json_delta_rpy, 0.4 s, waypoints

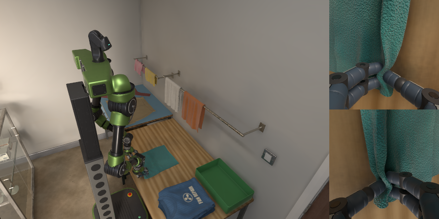R 232 -110 21, 49 9 -87, 87 0 49, 0, tips 0 -7 141, 12 10 145, -12 10 145. L 235 102 22, 49 -9 -87, -87 0 -49, 0, tips 0 7 141, 12 -10 144, -12 -10 144. Base. Camera -162 -1114 1349, 41 73 -54, 88 -48 3

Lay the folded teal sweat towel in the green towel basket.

{"right": {"position": {"x": 7.5, "y": 0.0, "z": 16.2}, "thumb": {"thumb_x": 0.0, "thumb_y": 23.8, "thumb_z": -15.1}, "index": {"index_x": 0.0, "index_y": -21.8, "index_z": -11.2}, "middle": {"middle_x": 0.0, "middle_y": -21.9, "middle_z": -11.3}}, "left": {"position": {"x": 7.5, "y": 0.1, "z": 18.3}, "rotation": {"roll": 0.1, "pitch": 0.0, "yaw": 0.0}, "thumb": {"thumb_x": 0.0, "thumb_y": -22.9, "thumb_z": -14.0}, "index": {"index_x": 0.0, "index_y": 20.9, "index_z": -10.1}, "middle": {"middle_x": 0.0, "middle_y": 19.9, "middle_z": -10.1}}}
